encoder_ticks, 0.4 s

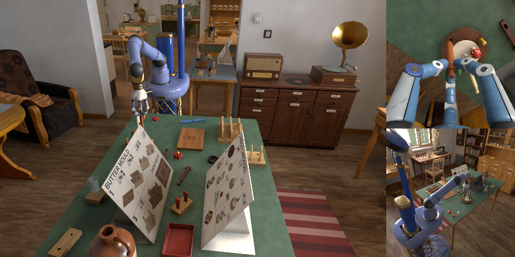R joints 20 54 40 67 -34 69 4, 645 13 192, 1 1 -100, 96 27 1, 11, tips 0 -13 146, 12 7 146, -12 6 146. Torso joints 574. Base. Camera 1867 427 801, -87 -8 -49, -10 100 1
2273,2667,2507,2816,1662,2834,2098,11,0,-13,146,12,7,146,-12,6,146,574,0,0,2048

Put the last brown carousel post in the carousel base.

2274,2667,2505,2823,1660,2823,2100,0,0,-4,141,-2,1,138,2,-1,139,574,0,0,2048
